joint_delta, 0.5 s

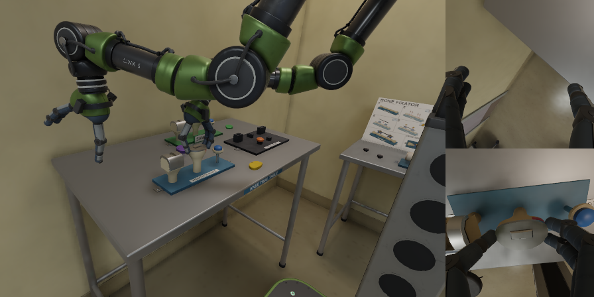R joints -41 20 72 31 -66 125, 465 178 953, 1 -2 -100, -1 -100 2, 61, tips 0 -38 144, 12 41 146, -12 39 146. L joints 28 17 86 0 -109 0, 571 488 1019, 49 27 -83, -73 -40 -56, 126, tips 0 75 145, 12 -74 147, -12 -74 147. Torso joints 807. Base. Camera -65 633 1240, 62 -68 -38, -72 -69 6

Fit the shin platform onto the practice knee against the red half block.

R501496522498485508517t500490500i500505500m500508500 L500499501500500500500 B500500500
